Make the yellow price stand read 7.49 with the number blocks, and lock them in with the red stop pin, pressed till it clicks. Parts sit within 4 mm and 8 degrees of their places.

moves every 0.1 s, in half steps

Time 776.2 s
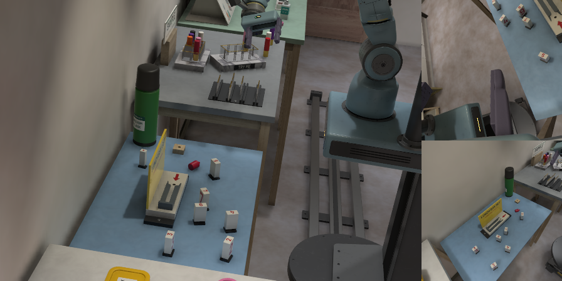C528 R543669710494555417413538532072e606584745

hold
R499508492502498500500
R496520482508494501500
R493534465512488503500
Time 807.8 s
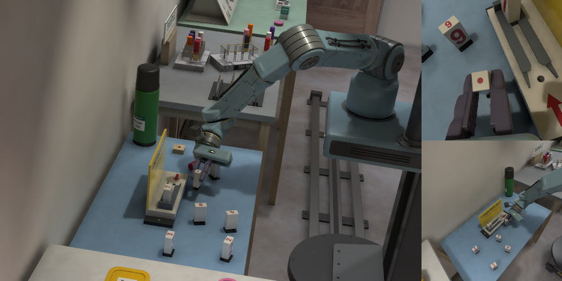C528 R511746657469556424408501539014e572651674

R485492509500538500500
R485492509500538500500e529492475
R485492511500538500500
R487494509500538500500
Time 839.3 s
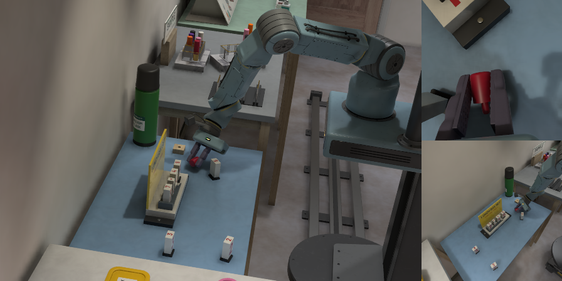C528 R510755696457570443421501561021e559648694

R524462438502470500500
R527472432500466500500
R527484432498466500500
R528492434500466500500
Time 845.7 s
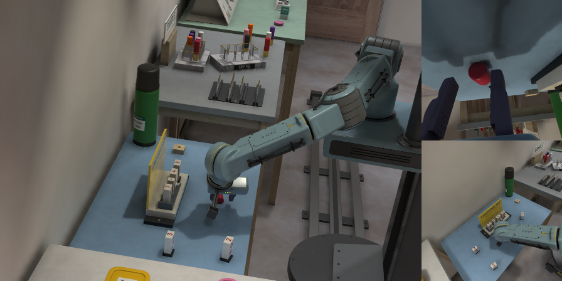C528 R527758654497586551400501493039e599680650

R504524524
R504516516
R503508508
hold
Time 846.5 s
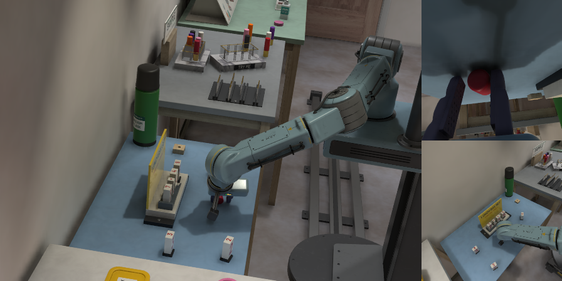C528 R528761657497586551400501493031e600682649

R500500500500500500481
hold
hold
hold
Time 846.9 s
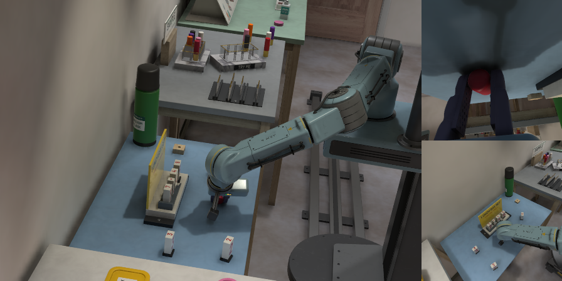C528 R528761657497586551400501493022e600682649

hold
hold
hold
hold
R498486504496500500500e504490498
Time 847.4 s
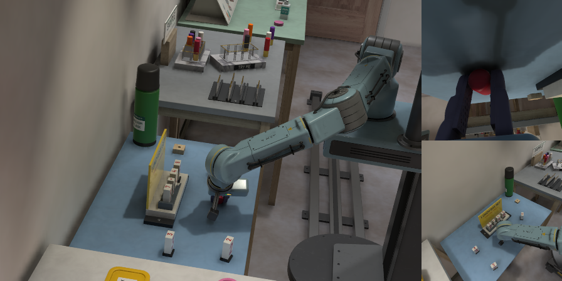C528 R528761657498586551400501493021e600682649

R495474508490504499500e502474496
R489474513478508500500
R482482518468512499500
R480484520464514501500
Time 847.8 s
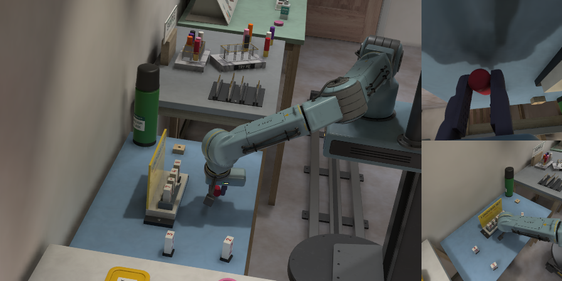C528 R525756660500593538400501499021e598674650

R482490520464512501500
R482492520464512501500
R480492520464512503500
R480490522464514503500
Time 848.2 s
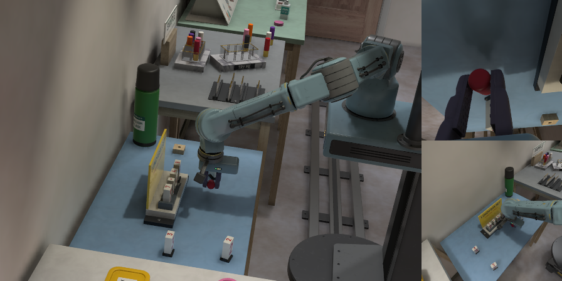C528 R521755664501599510400501509021e591663656

R480488522464514503500
R478490522465512505500e462462537
R478490520465512507500e464466537
R480490520465514507500e462464543
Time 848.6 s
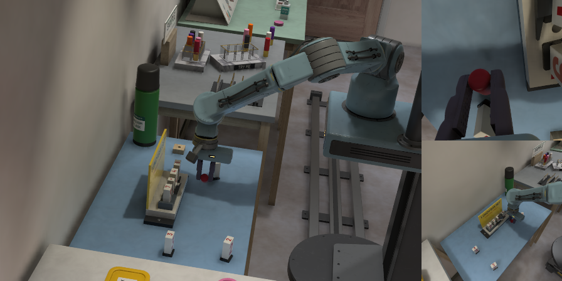C528 R516752669497599483402501519021e583654664

R478488522463514507500e459468546
R478488522463512509500e459472548
R478488522465512511500
R478486522467512511500
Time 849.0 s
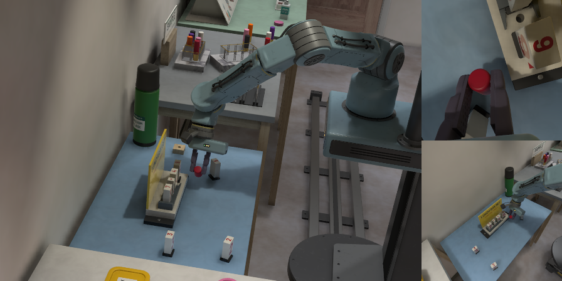C528 R512750673488590458404500529021e574647674

R478486522467514511500
R478486522465512511500
R478488522465512513500
R478488522467514513500
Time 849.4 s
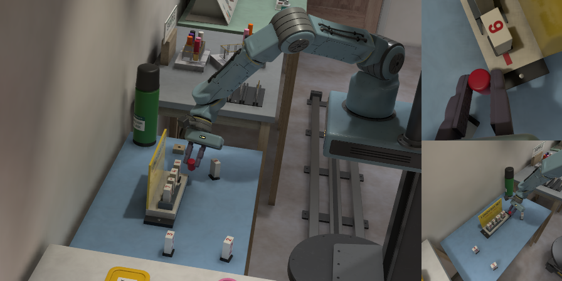C528 R506747678475575438408501538021e565644687

R476486520468512515500
R471492511468512515500
R468500501471512513500
R473504489481508510500
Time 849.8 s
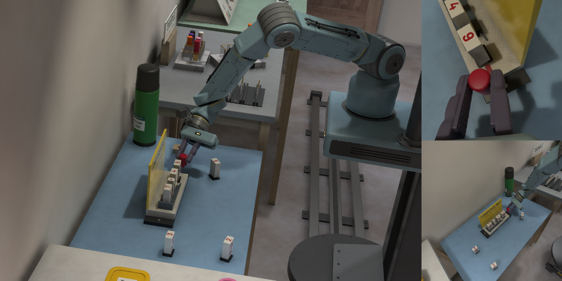C528 R501745680463558427411501546021e557647697

R483506484491502505500
R495506487
hold
R500500500
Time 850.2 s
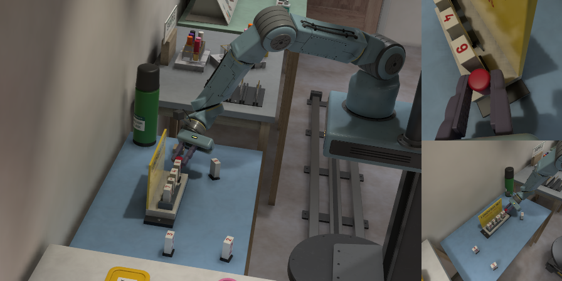C528 R498746678459551425412501548021e556649698

hold
R498500498
R499504490
R498508480
R497506470
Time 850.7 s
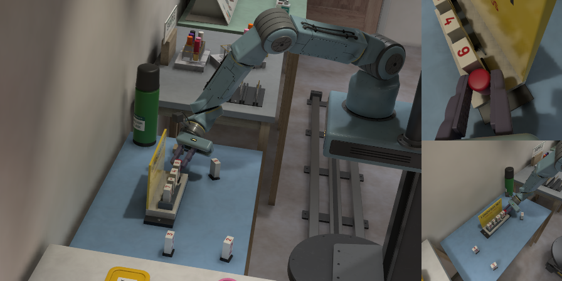C528 R498747675459551425412501548021e557650697

R495502465
R495500465
R495500463
R495502465
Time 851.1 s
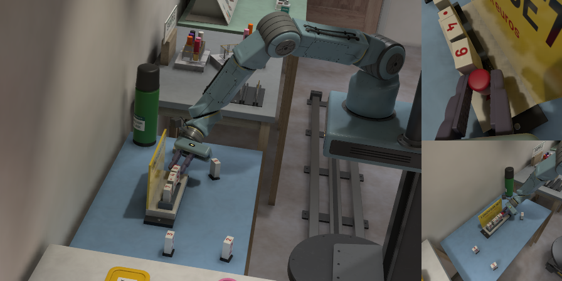C528 R497747668459552425412501548021e558651693

R495502467
R496504478
R497508486
R499512494
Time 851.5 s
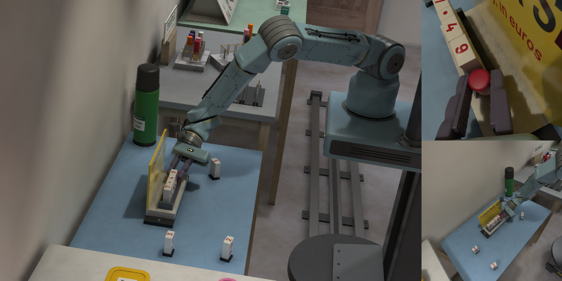C528 R496748663459552425412501548021e559653690

R500514500
R500518500e501514494
R500520500e499518494
R498522500e498518496
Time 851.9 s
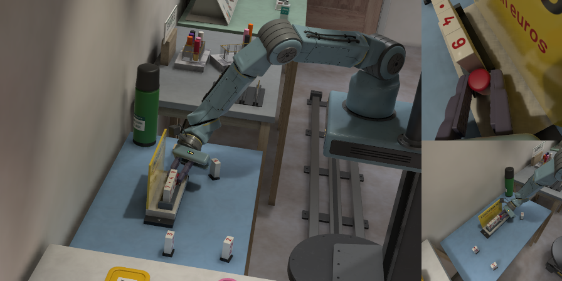C528 R496750663459551424412501548021e559655690

R498522500e498518496
R498522500
hold
hold
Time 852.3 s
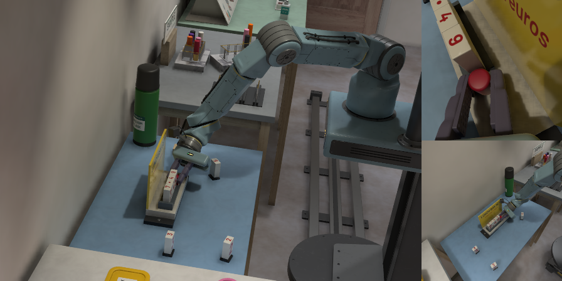C528 R496751663460551424412501548021e559656690

R500506500
R500500500
R500498500
hold
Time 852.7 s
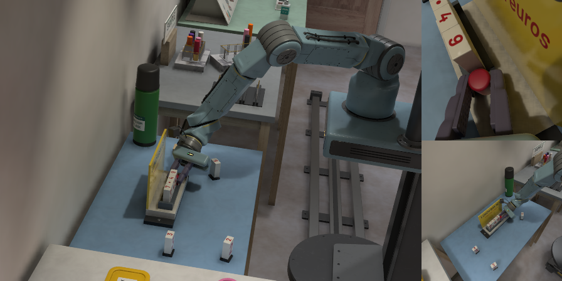C528 R496751663459551424412501548021e559656689

hold
R500498500500500500510
R500498500500500500509
hold
R500500500
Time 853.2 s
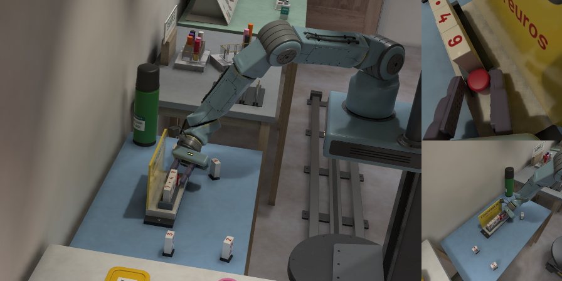C528 R496751663459552425412501548031e559656689

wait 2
R498498502
R497496508
R503488514
R510480521
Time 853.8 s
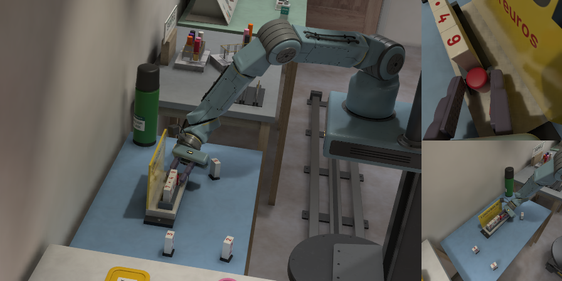C528 R496750664460552424412501548031e559654690

R515468530
R517458536
R518448538
R521440536
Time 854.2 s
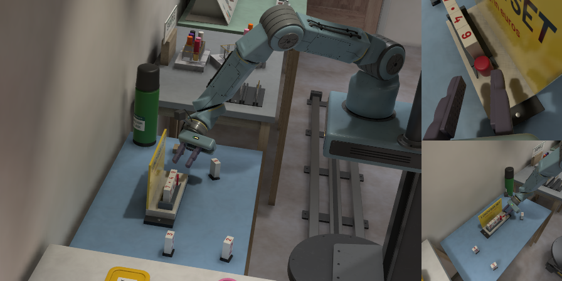C528 R499741672459551425412501548031e560645694

R521432536
R519430534
R513442527
R510458519
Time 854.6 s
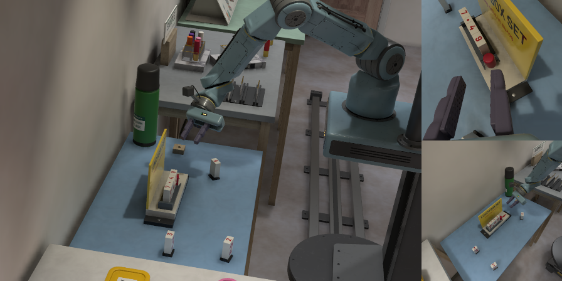C528 R503726679459551425412501548031e564631698

R505478511
hold
hold
R500500500
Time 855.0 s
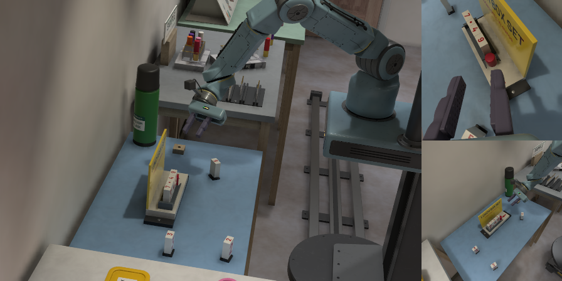C528 R504724680460552424412501548031e565629699

hold
hold
hold
hold
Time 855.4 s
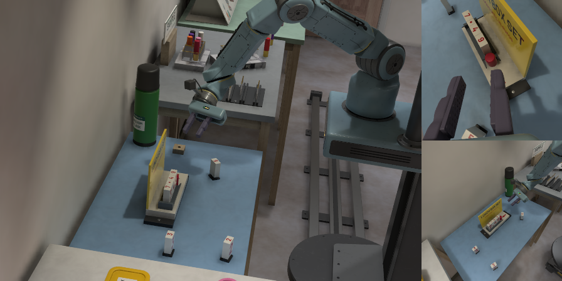C528 R504724680460551424412501548031e565629699

hold
hold
hold
hold
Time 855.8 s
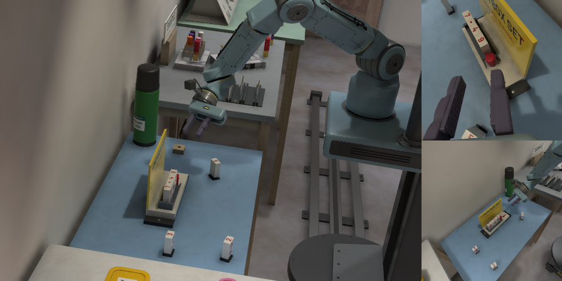C528 R504724680460551424412501548031e565629699

done
